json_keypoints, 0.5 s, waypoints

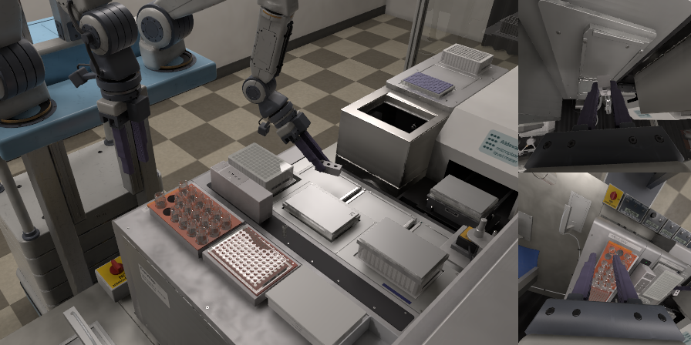R 599 -107 1169, 0 0 -100, -34 94 0, 31. L 672 340 979, 66 26 -71, -37 93 0, 20. Camera 1256 -410 1672, -58 54 -61, 68 73 0
{"right": {"points": [598.2, -106.6, 1289.3, 607.4, -130.3, 1169.3, 590.1, -82.7, 1169.3]}, "left": {"points": [593.6, 309.3, 1064.3, 665.0, 359.0, 979.2, 679.7, 321.9, 979.2]}}

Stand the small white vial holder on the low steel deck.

{"left": {"points": [589.0, 312.2, 1034.5, 661.2, 359.3, 949.4, 673.4, 329.6, 949.4]}}
